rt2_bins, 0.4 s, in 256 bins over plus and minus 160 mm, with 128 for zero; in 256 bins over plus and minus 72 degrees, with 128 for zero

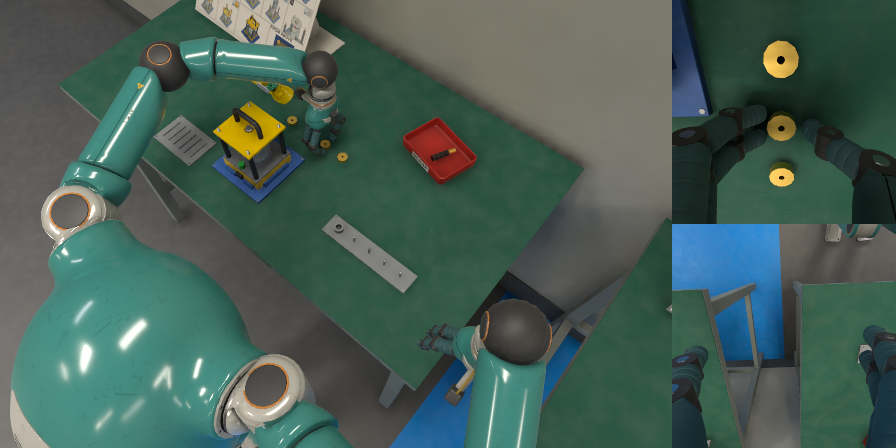R 322 -427 203, 1 1 -100, 0 100 1, 126, tips 0 -75 146, 12 74 147, -12 74 147. L 607 119 19, 0 -1 -100, 100 -9 0, 29, tips 0 24 145, 12 -23 146, -12 -23 146. Base. Camera 97 -376 968, 33 31 -89, 65 -76 -2

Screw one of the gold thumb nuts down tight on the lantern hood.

0 128 128 128 128 128 128 0 128 128 128 128 128 128 128 128 128 128 128 126 128 128 128 197 128 128 128 128 128 128 128 128 128 128 128 128
